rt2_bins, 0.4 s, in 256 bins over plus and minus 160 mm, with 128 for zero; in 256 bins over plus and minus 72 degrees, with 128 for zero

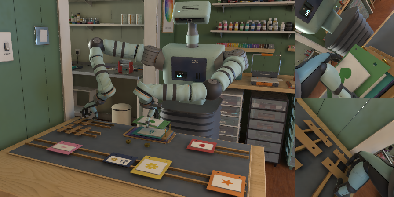R 370 -462 812, 0 -4 -100, 2 -100 4, 25, tips 14 13 90, 13 66 92, 5 36 62. L 380 -99 851, -3 -8 -100, 100 1 -3, 81, tips 13 20 97, 18 -100 98, 3 -100 100. Base. Camera 1476 342 1267, -89 -38 -24, -39 92 2

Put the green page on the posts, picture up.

0 128 128 128 128 128 128 175 128 128 128 128 128 128 128 128 128 129 141 125 134 128 128 0 128 128 128 128 128 128 128 128 128 128 128 128
